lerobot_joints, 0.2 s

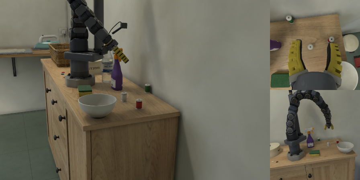R joints -45 9 22 31 10 10 74, 180 335 207, -37 57 -73, 85 52 -2, 54. Camera 1244 775 412, -90 -32 -29, -35 94 3
{"j1.pos": -44.9, "j2.pos": 9.1, "j3.pos": 21.6, "j4.pos": 31.0, "j5.pos": 10.1, "j6.pos": 9.6, "j7.pos": 74.3, "grip.pos": 61}

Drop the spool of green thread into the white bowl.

{"j1.pos": -49.9, "j2.pos": 10.3, "j3.pos": 23.5, "j4.pos": 32.5, "j5.pos": 9.3, "j6.pos": 6.3, "j7.pos": 71.1, "grip.pos": 59}
